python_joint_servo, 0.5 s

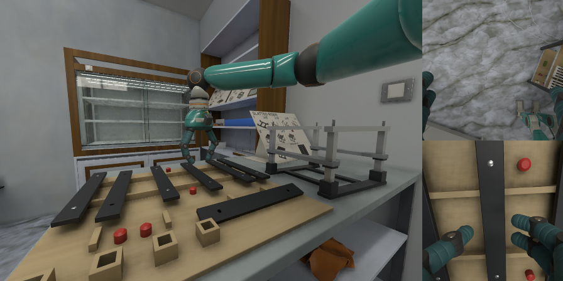R joints 90 82 -68 92 96 -88 -39, 515 -371 86, 0 -1 -100, 33 95 0, 42, tips 0 -30 145, 12 29 146, -12 29 147. L joints 147 22 105 74 67 95 -155, 510 464 355, 26 0 -96, -1 -100 0, 126, tips 0 75 145, 12 -74 147, -12 -74 147. Torso joints 442. Base. Head -46 6. Camera 169 -66 185, 69 -71 -10, -72 -70 0
right.servo_j([1.568, 1.425, -1.185, 1.607, 1.683, -1.537, -0.689])
right.gripper.move(0.042)
right.move_thumb(0.000, -0.030, 0.145)
right.move_index(0.012, 0.029, 0.146)
right.move_middle(-0.012, 0.029, 0.147)
left.servo_j([2.567, 0.391, 1.840, 1.289, 1.168, 1.649, -2.705])
left.gripper.move(0.126)
left.move_thumb(0.000, 0.075, 0.145)
left.move_index(0.012, -0.074, 0.147)
left.move_middle(-0.012, -0.074, 0.147)
torso.move(0.442)
base.move(0.000, 0.000, 0.000)
head.move(-0.800, 0.100)

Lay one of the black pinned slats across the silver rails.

right.servo_j([1.489, 1.404, -1.197, 1.612, 1.641, -1.447, -0.693])
head.move(-0.800, 0.102)
